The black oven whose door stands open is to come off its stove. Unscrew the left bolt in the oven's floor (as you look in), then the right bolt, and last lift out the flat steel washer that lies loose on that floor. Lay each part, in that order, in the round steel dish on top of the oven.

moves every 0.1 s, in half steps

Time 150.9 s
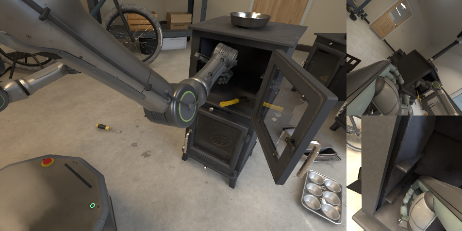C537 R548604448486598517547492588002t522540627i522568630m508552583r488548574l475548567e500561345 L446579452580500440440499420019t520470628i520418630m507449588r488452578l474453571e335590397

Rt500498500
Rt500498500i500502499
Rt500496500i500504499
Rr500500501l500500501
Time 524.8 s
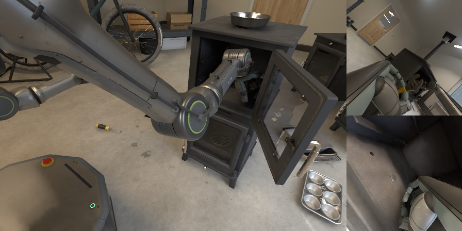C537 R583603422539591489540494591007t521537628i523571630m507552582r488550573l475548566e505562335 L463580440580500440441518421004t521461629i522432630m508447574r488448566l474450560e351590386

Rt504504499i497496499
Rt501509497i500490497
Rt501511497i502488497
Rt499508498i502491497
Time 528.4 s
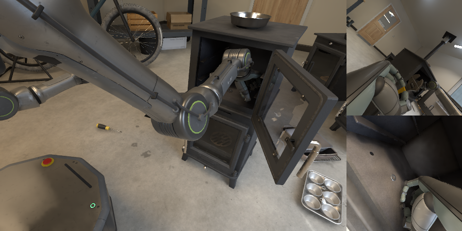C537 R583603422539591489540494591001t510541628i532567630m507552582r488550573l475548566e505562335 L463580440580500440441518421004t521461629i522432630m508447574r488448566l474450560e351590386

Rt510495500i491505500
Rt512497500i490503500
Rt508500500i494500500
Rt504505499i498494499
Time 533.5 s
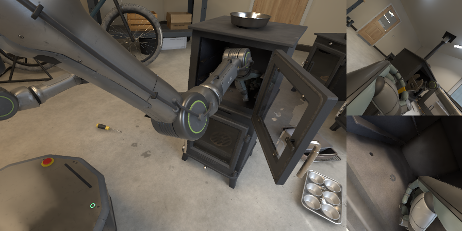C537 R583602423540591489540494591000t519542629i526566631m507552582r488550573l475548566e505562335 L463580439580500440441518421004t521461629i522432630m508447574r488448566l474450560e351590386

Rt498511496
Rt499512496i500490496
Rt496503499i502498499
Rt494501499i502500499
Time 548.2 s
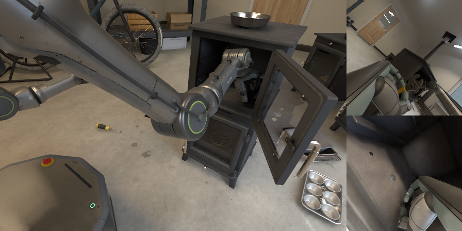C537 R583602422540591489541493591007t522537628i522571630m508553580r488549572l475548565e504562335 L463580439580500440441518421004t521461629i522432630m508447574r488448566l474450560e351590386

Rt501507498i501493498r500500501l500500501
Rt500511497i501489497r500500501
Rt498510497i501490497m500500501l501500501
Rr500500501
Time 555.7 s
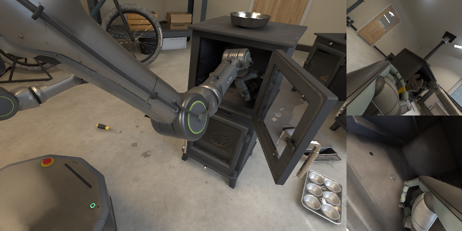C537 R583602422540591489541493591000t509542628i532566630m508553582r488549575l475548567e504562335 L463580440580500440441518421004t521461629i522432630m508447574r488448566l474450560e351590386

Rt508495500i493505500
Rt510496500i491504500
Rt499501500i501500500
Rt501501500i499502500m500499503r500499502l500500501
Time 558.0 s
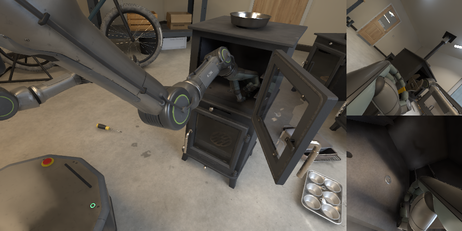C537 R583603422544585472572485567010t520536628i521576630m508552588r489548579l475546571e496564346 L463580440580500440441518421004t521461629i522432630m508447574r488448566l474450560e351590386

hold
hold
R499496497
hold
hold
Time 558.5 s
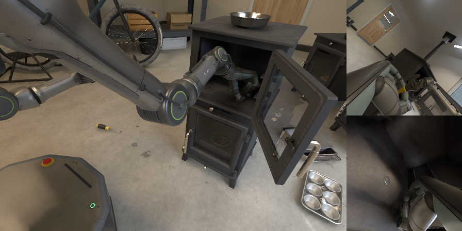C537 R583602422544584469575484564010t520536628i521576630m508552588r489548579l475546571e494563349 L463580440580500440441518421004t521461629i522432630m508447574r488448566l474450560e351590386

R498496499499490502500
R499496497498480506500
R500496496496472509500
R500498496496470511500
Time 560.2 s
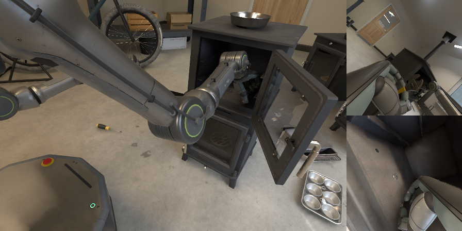C537 R583603422546588489536493593010t521536628i521576629m508552588r489548579l475546571e503564334 L463580440580500440441518421004t521461629i522432630m508447574r488448566l474450560e351590386

Rt500505499i500495500
Rt500504500
Ri501495500
Rt500501500i501495500
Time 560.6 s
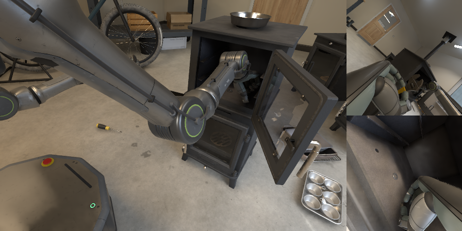C537 R583603422546588489536493593003t521540628i522570630m508552588r489548579l475546571e503564334 L463580439580500440441518421004t521461629i522432630m508447574r488448566l474450560e351590386

Rt500501500i501495500
Rt500503500i500495500
Rt500504500i499500500
Rt500501500
Rt501508496i502491495m500500498r500500498l500501499
Rt501505497i502492496m500500496r500500496l500500497
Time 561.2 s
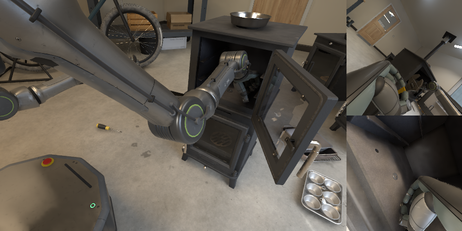C537 R583603422546588489536493593000t520543628i522568630m508552588r489548578l475546571e503564334 L463580439580500440441518421004t521461629i522432630m508447574r488448566l474450560e351590386

Rl500500497
Ri501492496m500500497r500500497l500501497
Rt501506497
Rt500507497i501491496m500500498r499501498
hold
Rt501508496i502490495l500500499
hold
Rt501510495i502489494m500500499r500500499
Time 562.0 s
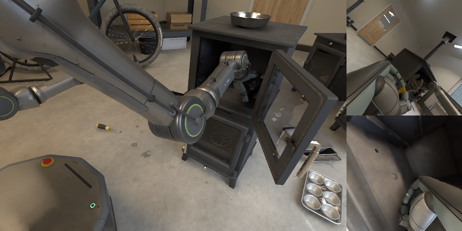C537 R583603422546588489536493593000t520542628i522567630m508552582r488549573l474548566e503564334 L463580440580500440441518421004t521461629i522432630m508447574r488448566l474450560e351590386

hold
Rt502511494i503488493m500500498l501500499
hold
Rt501512494i502487492r500501499
hold
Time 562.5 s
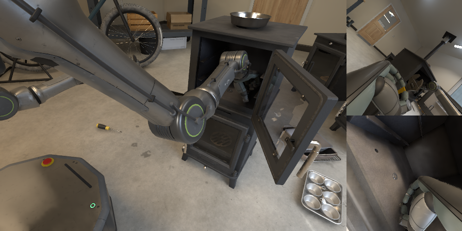C537 R583603422546588489536493593000t520542628i522568630m508552580r488549572l475548565e503564334 L463580439580500440441518421004t521461629i522432630m508447574r488448566l474450560e351590386

Rt502513493i502485491r500501499l500500499
hold
Rt502514492i503484490m500501499r500500499
hold
Rt502515492i503483489m500500499r500500499l501501499
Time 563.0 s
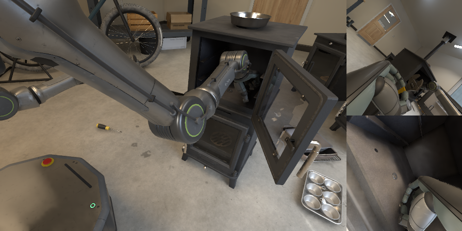C537 R583603422546588489536493593000t521542628i525567631m508553579r488549571l474548564e503563334 L463580439580500440441518421004t521461629i522432630m508447574r488448566l474450560e351590386

hold
Rt502516491i501482488m500500499r500501499
hold
Rt503518490m500500499r500500499l500500499 Lt502476487
Rt503518490i504481487m500500499
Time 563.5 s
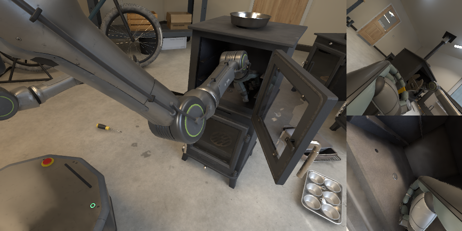C537 R583603422546588489536493593000t520542628i523567631m508553578r488550570l475549563e503564334 L463580440580500440441518421004t521461629i522432630m508447574r488448566l474450560e351590386

hold
Rt503519489i504480486m500500499r500501499
hold
Rt504520488i505479485m500501499r499501499l500501499
hold
R498498499500498500500t504521487i505478484m500500499r500500499
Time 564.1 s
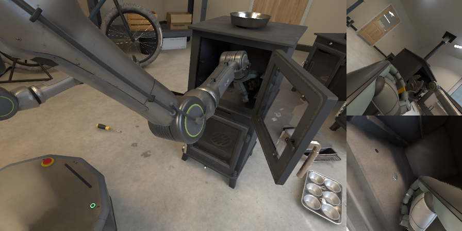C537 R583603422546588489536493593000t520542628i522567631m508553577r488551568l474550562e503564334 L463580440580500440441518421004t520461629i522432630m508447574r488448566l474450560e351590386

R499498497500490500500
R499498497501482498500t504522487i505477483m500500499r500500499
R499498497499476497500
R498498499500474496500t504523486i505476482r500501499l500500499
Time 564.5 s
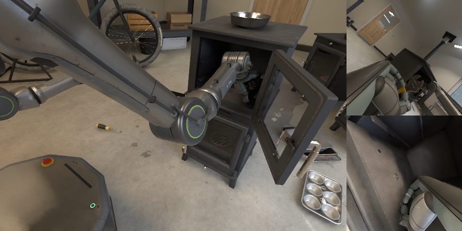C537 R583603422547588492529493596000t521543628i522568631m508553576r488551568l474550562e504563333 L463580439580500440441518421004t520461629i522432630m508447574r488448566l474450560e351590386

R498498499500474496500
R498498499500474496500
hold
R498498499501488498500
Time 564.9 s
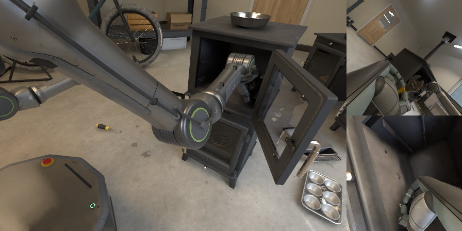C537 R583603422550587498516493599000t522543627i522568631m508553576r488552567l474550561e506563330 L463580439580500440441518421004t520461629i522432630m508447574r488448566l474450560e351590386

hold
hold
hold
R497500501
R497500501500494500500
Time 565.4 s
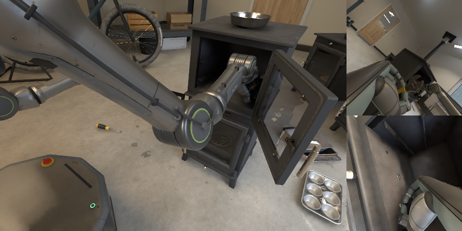C537 R583603422550587499514493599000t522543627i522568631m508553576r488552567l474550561e506563329 L463580440580500440441518421004t520461629i522432630m508447574r488448566l474450560e351590386

R496500500500486496500
R496500500500476494500t502522488m500500499
R496500499499472491500
R496500499499468491500
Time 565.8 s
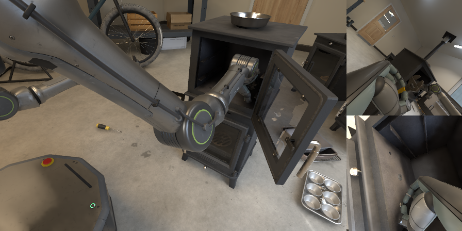C537 R583603423552585504504493600000t521543628i522567631m508553575r488552567l474550561e507563328 L463580439580500440441518421004t520461629i522432630m508447574r488448566l474450560e351590386

R496500499499468491500
R496498499500474494500
R498498499501482496500
hold
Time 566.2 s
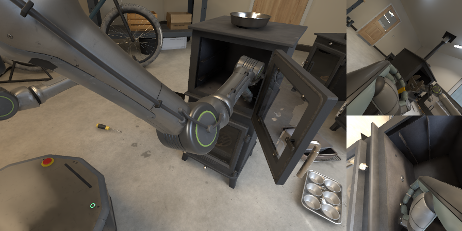C537 R583603423554583511489494599000t521542628i522567631m508553575r488552567l474550561e508562325 L463580440580500440441518421004t520461629i522432630m508447574r488448566l474450560e351590386

hold
Ri506475481
hold
Rt502517491i504480486
R498498499t501506497i502493496
Rt501500500i501500500
Rt500499500i500501500
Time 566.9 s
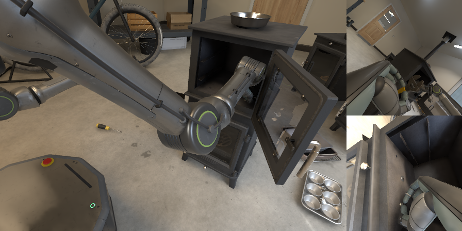C537 R583603423554583513487493599001t521542628i522569631m508553575r488552567l474550561e509562325 L463580439580500440441518421004t520461629i522432630m508447574r488448566l474450560e351590386

Rt500498500
Ri500501500
Rt500496500i500503500
Rt500495500i499508499m500499504r500498503l501498502
Rt500497500m500498508r500499503l501497504
Ri499504499m500498509r500498508l501498507
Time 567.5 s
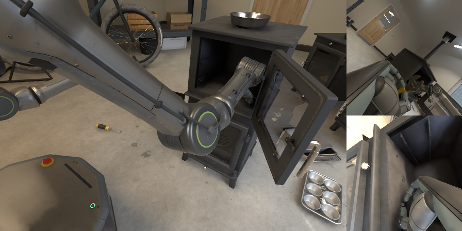C537 R583603423554583513487493599009t521537628i521575630m508552579r488550569l474548563e508562325 L463580439580500440441517421004t520461629i522432630m508447574r488448566l474450560e351590386

Ri500499500m499500507r500498506
Ri500498500m499501505r499500504l501500504
Rm500501504r500500502l500500502
Rr500500502l500500502
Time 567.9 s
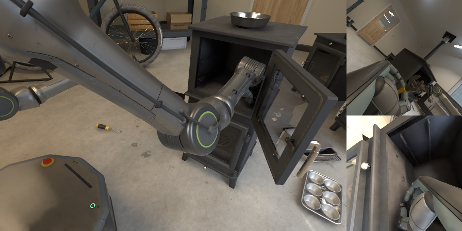C537 R583603423554583513487493599009t521537628i521575630m507552587r488549576l475547569e508562325 L463580439580500440441518421004t520461629i522432630m508447574r488448566l474450560e351590386

Rr500500502l500500502
Rr500499502 Lt504476487
hold
R497496501500508500500
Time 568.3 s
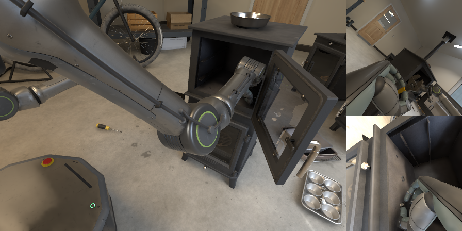C537 R583603423554583513487493599008t521537628i521575630m508552588r488548578l474547571e508562325 L463580439580500440441518421004t520461629i522432630m508447574r488448566l474450560e351590386

R499496502499524504500
R499496502498536506500
R499494504498546506500
R499494504500548504500
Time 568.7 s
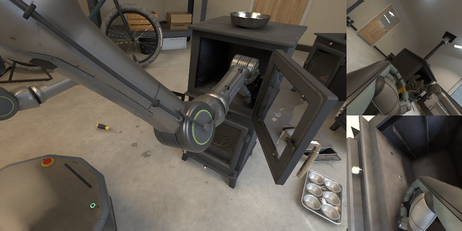C537 R583603423553585502506494600008t521537628i521575630m508552588r488548578l474547571e507563328 L463580440580500440441518421004t520461629i522432630m508447574r488448566l474450560e351590386

R497494501502548501500
R497496501503546497500
R496496500504544495500
R497496503504544495500
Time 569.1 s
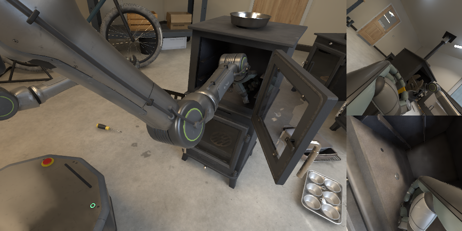C537 R583603422552585490531492595008t521537628i521575630m508552588r488548578l474547571e502565333 L463580440580500440441518421004t520461629i522432630m508447574r488448566l474450560e351590386

R497496503506544496500
R497496501506544496500
R497496501505544493500
R497496501504544495500
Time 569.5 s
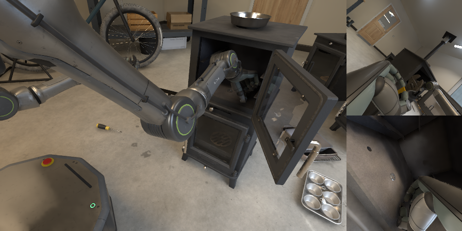C537 R583602422550585481552488584008t521537628i521575630m508552588r488548578l474547571e498566338 L463580439580500440441518421004t520461629i522432630m508447574r488448566l474450560e351590386

R497498503504544495500
R497498501504544495500
R497496503504544495500
R498496499504536495500
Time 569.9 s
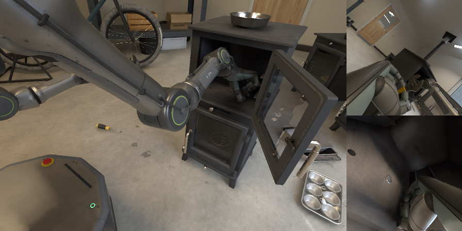C537 R583603422545584472571485569008t521537628i521575630m508552588r488548578l474547571e495564345 L463580440580500440441518421004t520461629i522432630m508447574r488448566l474450560e351590386

R497496501501524496500
R498496499
hold
hold
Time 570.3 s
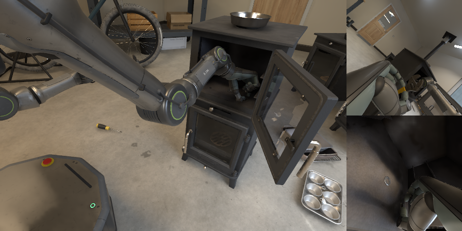C537 R583602422544584469576484563008t521537628i521575630m508552588r488548578l474547571e494563349 L463580440580500440441518421004t520461629i522432630m508447574r488448566l474450560e351590386

hold
R499498497
R499500497
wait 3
Rt500501500i500498500
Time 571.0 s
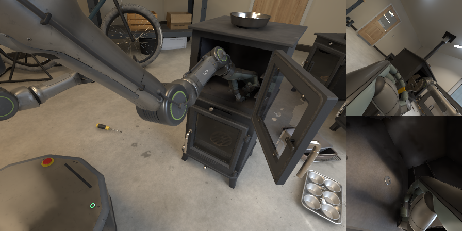C537 R583603422544584469576484563008t521537628i521575630m508552588r488548578l474547571e494563349 L463580440580500440441518421004t520461629i522432630m508447574r488448566l474450560e351590386

Rt499504500i500495500
Rt500504500
Ri501495500
Rt500499501i501495500
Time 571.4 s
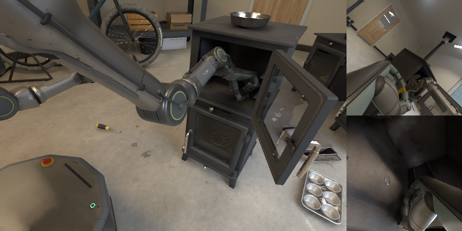C537 R583603422544584469576484563002t521540628i522569630m508552588r488548578l474547571e494563349 L463580440580500440441518421004t520461629i522432630m508447574r488448566l474450560e351590386

Rt500498500i501495500
Rt500503498i500496497
Ri500497497m500500498r500500499l501500499
Rt501505499i501496498r500500498l501500498
Ri501495498m500500497r500500497
Rl500500498
Rt500505498i501494497m500500498r500501498
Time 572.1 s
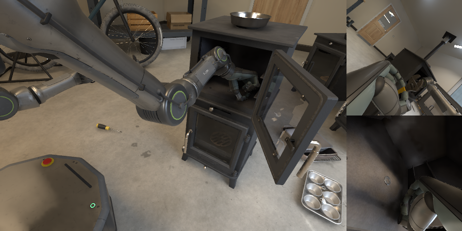C537 R583603422544584469576484563001t521541628i522567630m508552584r488548575l475547568e494563349 L463580440580500440441518421004t520461629i522432630m508447574r488448566l474450560e351590386

Rt500506498i501493497l500500499
Rt500506497m500500498r500501498l500500499
Rt501507497i502492496
hold
Rt501508496i501491495l501501499
hold
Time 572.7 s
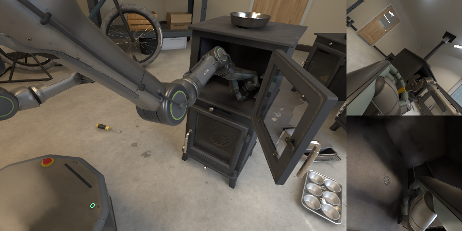C537 R583603422544584469576484563000t520541628i522567630m508552583r488549573l475547567e494563349 L463580440580500440441518421004t520461629i522432630m508447574r488448566l474450560e351590386

R499500497t501509496i501490495m500500499r500500499
Rt502510495l500500499
Ri502489494m500500498
Rt502511494r500500499l500500499
Rt502512494i503488493
hold
Rt502513493i502487492m500500499r499501499l500500499
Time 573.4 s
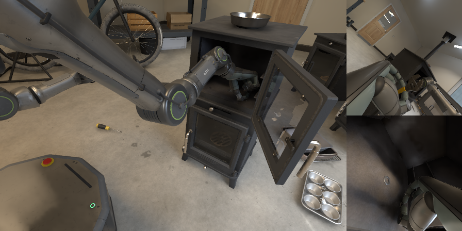C537 R583602422544584469576484563000t521542628i525567630m508552581r489549572l474548565e494563349 L463580439580500440441518421004t520461629i522432630m508447574r488448566l474450560e351590386

hold
Rt502514492i501486492r500501499
hold
Rt502516492i503485492m500500499r500500499l501501499
hold
Rt503517491i503484491r500500499
hold
Rt503518490i504483490m500501499r500501499l500500499
hold
Rt503519489i504482489m500500499
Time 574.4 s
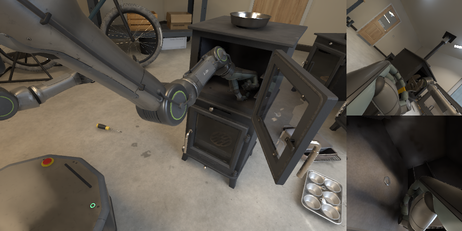C537 R583602422544584469576484563000t520542628i522567630m508553578r488551569l474549563e494563349 L463580440580500440441518421004t520461629i522432630m508447574r488448566l474450560e351590386

hold
Rt503520488i504481488m500500499r500500499
hold
R499500497501492503500t504521487i505480487m500501499l500501499
R500502496500480506500
R501502496501466509500t504522486i505479486m500500499r499501499
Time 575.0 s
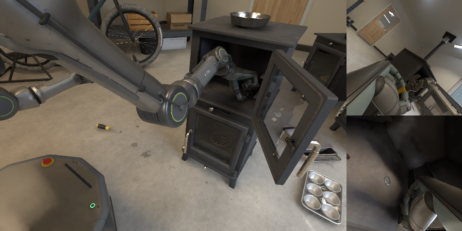C537 R583602422545585471572485567001t520542628i522567630m508554577r488550568l474550562e495563348 L463580440580500440441518421004t520461629i522432630m508447574r488448566l474450560e351590386

R502502494500460511500
R502502494502456511500t504523485i505478485m500500499r500500499
R502504494502456511500
R502504494501456513500t504524484m499500499r500500499l500500499
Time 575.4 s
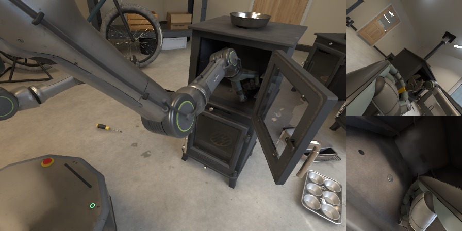C537 R583602422545588483555488582001t520541628i522567630m508553576r488551568l474550562e498565340 L463580440580500440441518421004t520461629i522432630m508447574r488448566l474450560e351590386

R504504495497458518500
R504504495497466518500
hold
hold
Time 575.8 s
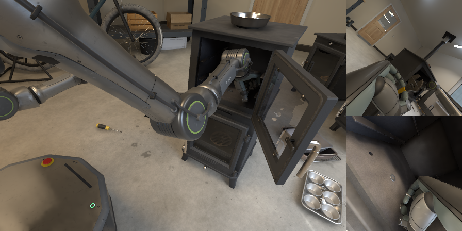C537 R583603423540591489541493591001t520541628i522566629m507553575r488551567l473550561e504562335 L463580440580500440441518421004t520461629i522432630m508447574r488448566l474450560e351590386

hold
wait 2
R498498499500500500500
hold
hold
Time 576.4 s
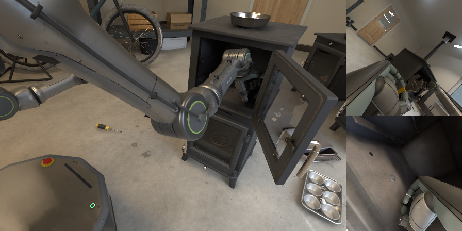C537 R583602423540591489541493591001t520541628i522566629m507553575r488551567l473550561e504562335 L463580440580500440441518421004t520461629i522432630m508447574r488448566l474450560e351590386

hold
R498496499
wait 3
Rt504524485i504480487r500501499
Rt502512494i502490495
Rt500499500i500499500r500499500
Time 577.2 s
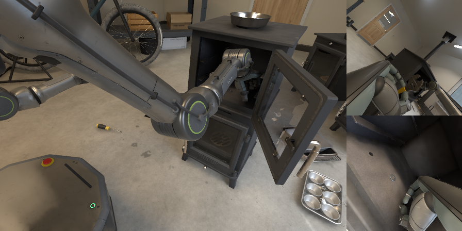C537 R583602423540591489541493591001t520541628i522566630m507553575r488551567l473550561e505562335 L463580440580500440441518421004t520461629i522432630m508447574r488448566l474450560e351590386

Ri500501500r500499500
hold
Rt500498500i500502500
Rt500497500i499502500
Rt500495500i499506500m500499502r500500502l500499502
Rt500497500m500499507r500499505
Rt500499500r500499504l501498506
